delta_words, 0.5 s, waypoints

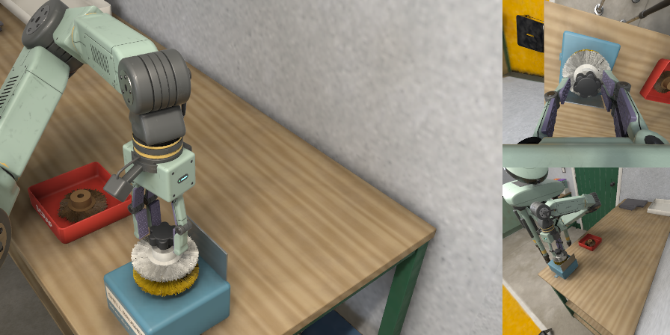R -101 589 618, 0 100 0, -78 0 62, 54. Base. Camera 1610, 3 60 80, 100 -4 0

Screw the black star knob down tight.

R right 0 ccw 65 B499500500
